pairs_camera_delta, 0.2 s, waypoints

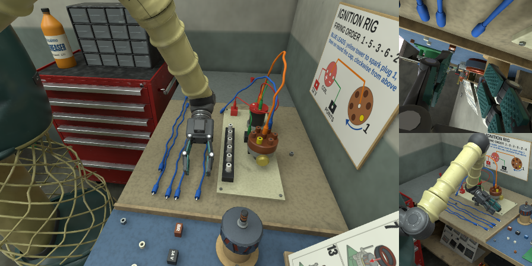R -6 98 581, -7 90 -43, 100 5 -7, 49. Base. Camera 520, -1 -79 -61

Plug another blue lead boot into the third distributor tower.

position x=+0 y=+3 z=+0 rotation rx=+0.3 ry=+0.5 rz=+0.2
